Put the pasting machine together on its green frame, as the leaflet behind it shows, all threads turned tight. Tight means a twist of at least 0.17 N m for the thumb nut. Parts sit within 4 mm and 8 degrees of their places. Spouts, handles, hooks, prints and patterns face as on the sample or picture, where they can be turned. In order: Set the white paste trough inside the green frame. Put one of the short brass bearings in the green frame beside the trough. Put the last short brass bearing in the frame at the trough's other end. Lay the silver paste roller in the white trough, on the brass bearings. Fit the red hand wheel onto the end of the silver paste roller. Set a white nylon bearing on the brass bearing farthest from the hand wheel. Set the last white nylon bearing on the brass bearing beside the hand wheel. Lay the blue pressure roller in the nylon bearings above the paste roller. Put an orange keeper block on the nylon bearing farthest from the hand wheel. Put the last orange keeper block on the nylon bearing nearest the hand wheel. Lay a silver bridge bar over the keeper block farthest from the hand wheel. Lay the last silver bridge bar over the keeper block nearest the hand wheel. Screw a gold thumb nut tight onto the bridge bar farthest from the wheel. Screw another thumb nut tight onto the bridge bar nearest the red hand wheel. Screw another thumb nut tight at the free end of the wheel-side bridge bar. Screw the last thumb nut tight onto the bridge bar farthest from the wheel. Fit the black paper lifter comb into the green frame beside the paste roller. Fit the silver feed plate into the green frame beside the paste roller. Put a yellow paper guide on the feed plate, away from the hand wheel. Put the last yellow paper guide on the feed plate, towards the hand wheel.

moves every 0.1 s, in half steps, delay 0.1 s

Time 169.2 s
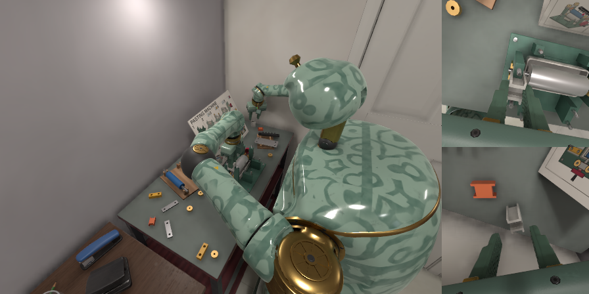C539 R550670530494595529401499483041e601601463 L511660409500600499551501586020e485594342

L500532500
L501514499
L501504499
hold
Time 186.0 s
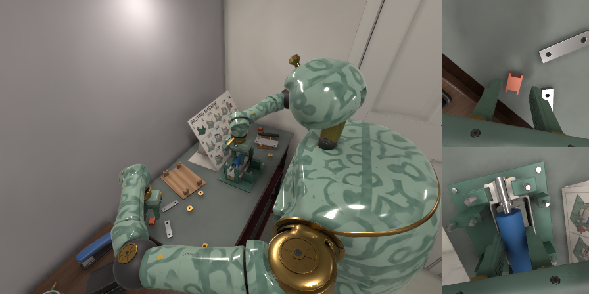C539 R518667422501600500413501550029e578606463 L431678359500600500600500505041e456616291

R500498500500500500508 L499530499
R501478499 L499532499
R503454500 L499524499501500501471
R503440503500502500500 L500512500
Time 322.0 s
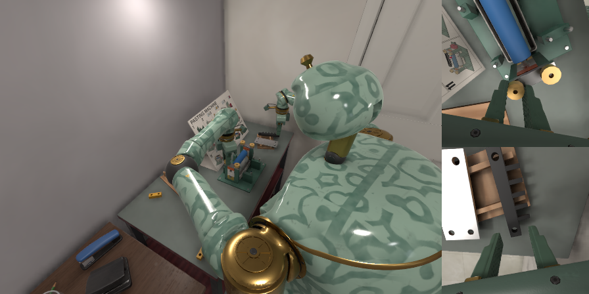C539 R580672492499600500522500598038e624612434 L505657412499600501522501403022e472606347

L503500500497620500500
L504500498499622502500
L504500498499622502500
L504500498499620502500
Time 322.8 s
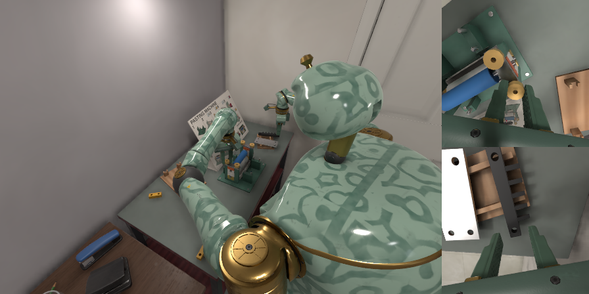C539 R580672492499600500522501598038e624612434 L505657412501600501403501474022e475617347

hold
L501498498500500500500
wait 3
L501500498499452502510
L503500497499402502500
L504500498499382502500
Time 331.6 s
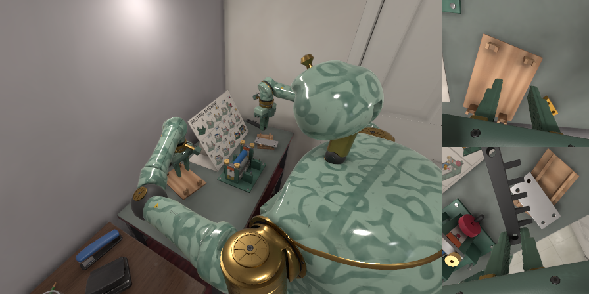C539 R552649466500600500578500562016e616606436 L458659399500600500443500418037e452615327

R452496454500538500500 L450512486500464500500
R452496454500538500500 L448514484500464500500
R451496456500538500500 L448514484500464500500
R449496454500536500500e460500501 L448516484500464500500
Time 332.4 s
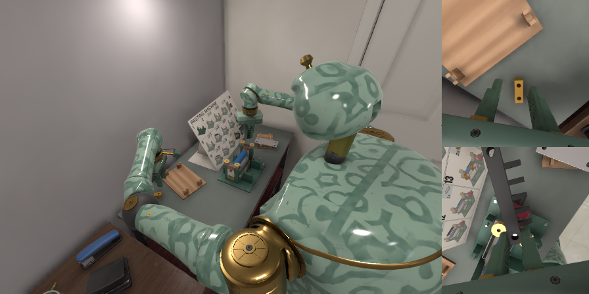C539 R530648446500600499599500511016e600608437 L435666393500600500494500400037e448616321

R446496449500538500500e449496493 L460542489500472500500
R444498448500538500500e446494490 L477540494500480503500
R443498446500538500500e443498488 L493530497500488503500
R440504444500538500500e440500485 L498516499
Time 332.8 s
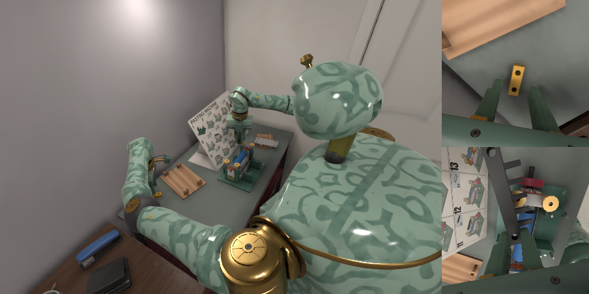C539 R518647435501600500598499481016e589607435 L426675391500600500515500401037e449618322

R438512443502536501500e439506480 L498504499
R448526450500530503500e449516480
R463540463499524502500e464518484
R482558481500516500500
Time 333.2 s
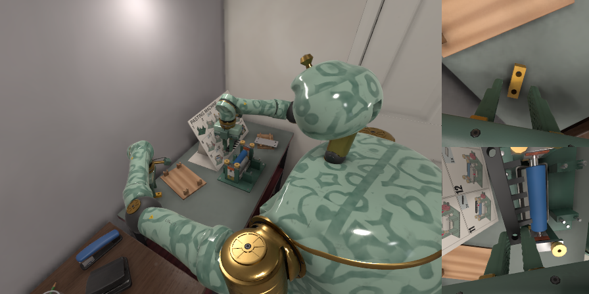C539 R506650424500600500590500457016e576608431 L426677391499600500517500401037e450619322

R495566493
R501556498
R503538500
R501520498
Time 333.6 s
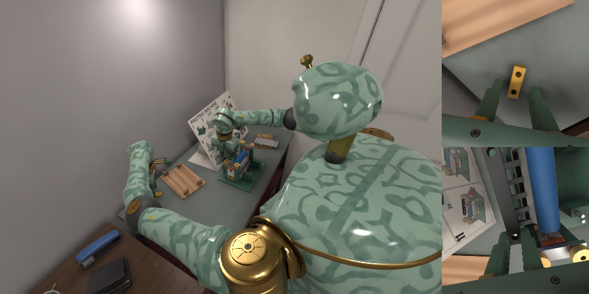C539 R503663421501600500587499450016e574615429 L426677391499600500517500401037e450620322

hold
hold
R500498500500502500500
hold
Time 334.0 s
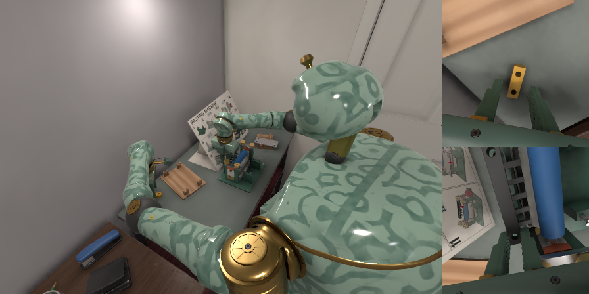C539 R503666421501600500587499450016e574616429 L426677391499600500517500401037e449620322

R501498498500500500500
hold
R501502498500500503500
R500506500500502503500
R500512500
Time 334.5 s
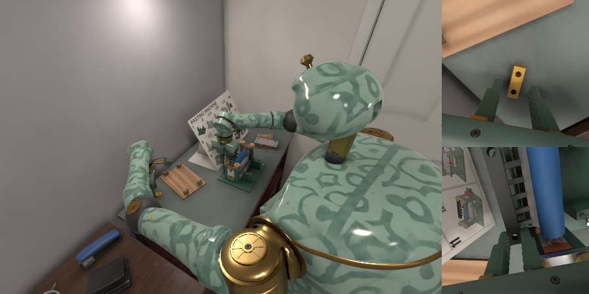C539 R503666421500600500587500450016e575617429 L426677391499600500517500401037e449620322

R500516500
R501516498
R501514498
R501512498
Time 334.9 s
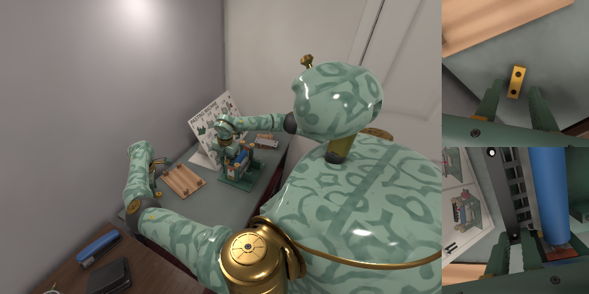C539 R503669421499600500586500449016e575619428 L426677391499600500517500401037e450620322

R501510498
hold
hold
R500502500499500502510
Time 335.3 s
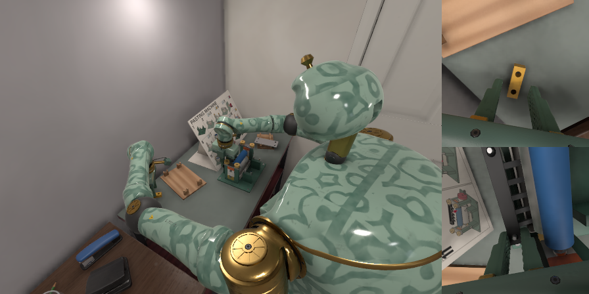C539 R503671421499600500586501449016e575620428 L426677391499600500517500401037e450620322

R500502500499500502508
hold
hold
R501494498500500500500
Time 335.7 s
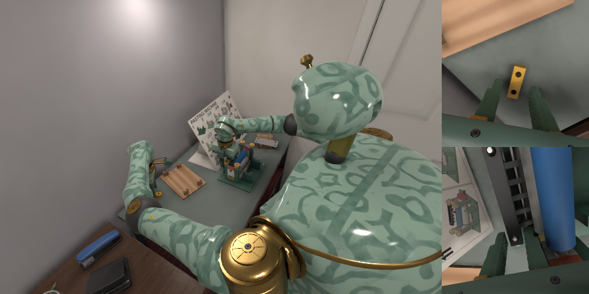C539 R503671421499600499586501449024e575620428 L426677391499600500517500401037e450620322

R501472498
R501448498
R501426498
R504418501501496498500
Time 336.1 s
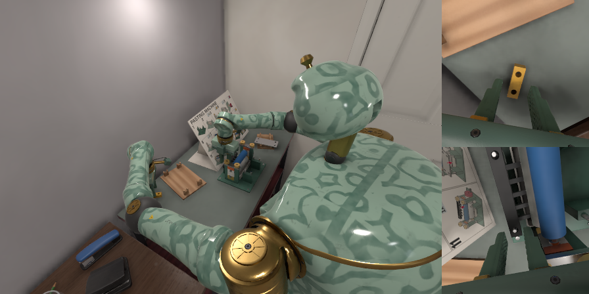C539 R503664421499600500586501449024e575617429 L426677391499600500517500401037e450620322

R514428511501488498500
R527446524500478500540
R543466539498470499540
R552480550498464499526
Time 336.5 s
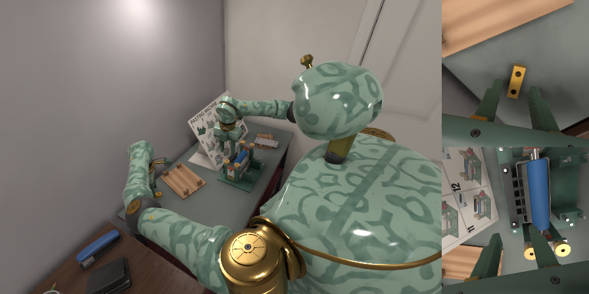C539 R507650425499600500592501460054e577607432 L426677391499600500517500401037e450620322

R554492551500462500500
R552498547500462500500
R549502544500462500500
R547504543500460500500
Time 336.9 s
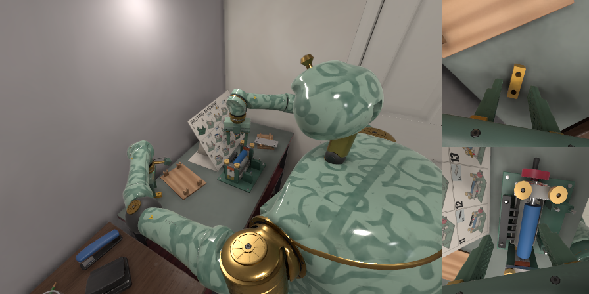C539 R518649435499600499599501487065e589603435 L426677391499600500517500401037e449620322

R546504542501460498500
R546504542501462498500
R544504541500462500500
R544504541500462500500
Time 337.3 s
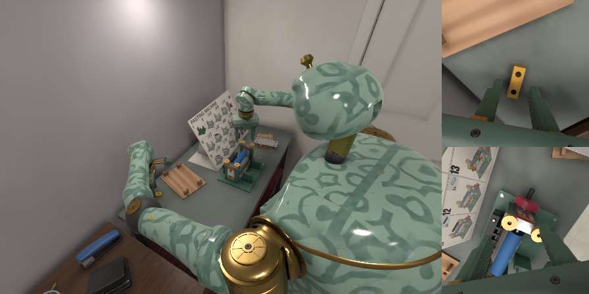C539 R528650445500600499599500517065e599601437 L426677391499600500517500401037e449620322

R544504541500462500500
R544504541500462500500
R543504539502462501500
R544504541503462500500
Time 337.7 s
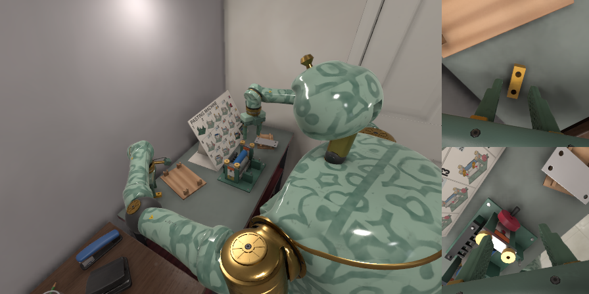C539 R537651454499600498590501544065e607600437 L426677391499600500517500401037e449620322

R546504542501460498500
R546504542500460500500
R546506545500462500500
R548508546500462500500
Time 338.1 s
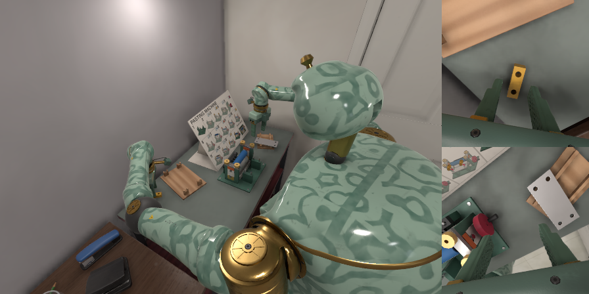C539 R547652463499600499573501568065e614599437 L426677391499600500517500401037e449620322

R552514547500462500500
R552522547503462500500
R547534543503464500500
R536546534500470500500
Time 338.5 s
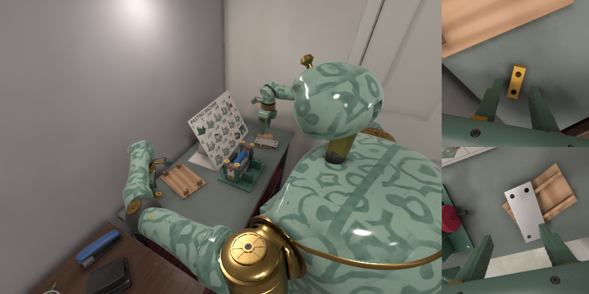C539 R558657473499600499551501586065e619599436 L426677391499600500517500401037e449620322

R522560520500482500500
R508568506500492500500
R501558498
R500542497
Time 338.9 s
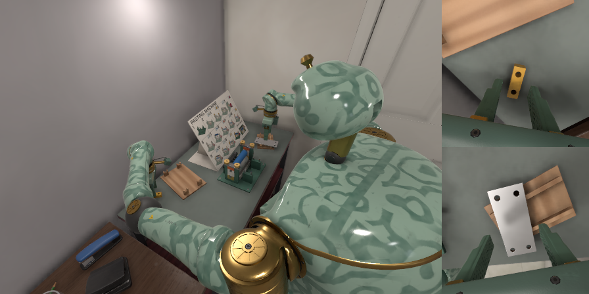C539 R562670477499600498540502592065e620604436 L426677391499600500517500401037e449620322

R500520500
hold
hold
hold
hold
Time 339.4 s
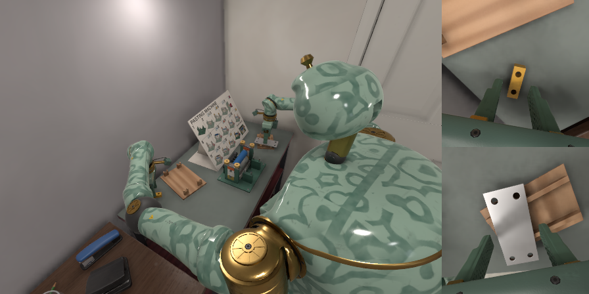C539 R561674477499600499540501592065e619606435 L426677391499600500517500401037e449620322

R500514497502498501500
R500528497
R500530497
R500522497
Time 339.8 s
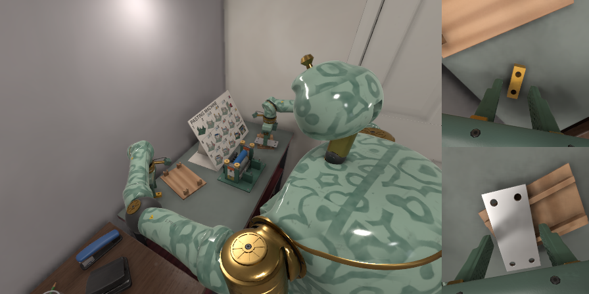C539 R561678477499600499539501592065e619608435 L426677391499600500517500401037e450620322

R501510498
hold
hold
R500500500501500498481
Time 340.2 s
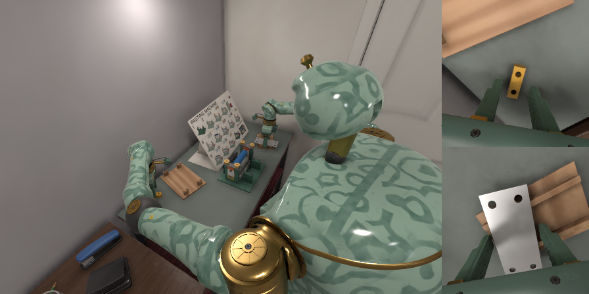C539 R561680477499600499539501592065e619609435 L426677391499600500517500401037e450620322

hold
R501498498500500500500
R501500498
R500496500
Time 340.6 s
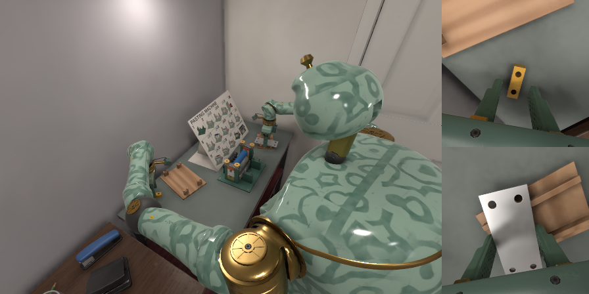C539 R561680477499600500539501592054e619609435 L426677391499600500517500401037e449620322

R500474500
R500448500
R500422497
R499408494500496500500
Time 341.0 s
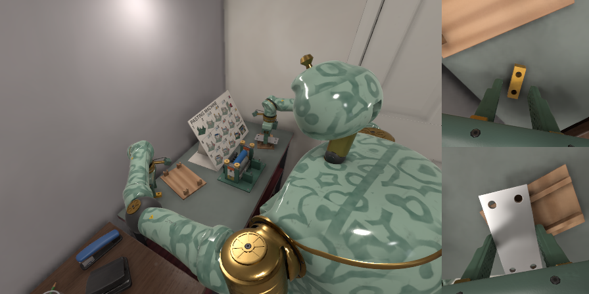C539 R561673477499600500539501592054e619607435 L426677391499600500517500401037e450620322

R494416482500486500500
R485434467500474500500
R479454452498466499500
R475468442498464499500
